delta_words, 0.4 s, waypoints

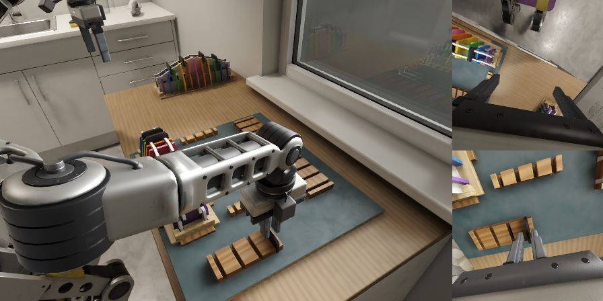R 64 466 338, 0 100 1, 89 0 46, 16. L -372 234 774, 0 100 0, -64 0 77, 110. Base. Camera 528, -3 61 79, 100 5 0

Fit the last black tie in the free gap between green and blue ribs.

R down 14 tipaway 0 close 16 L right 0 B500500500
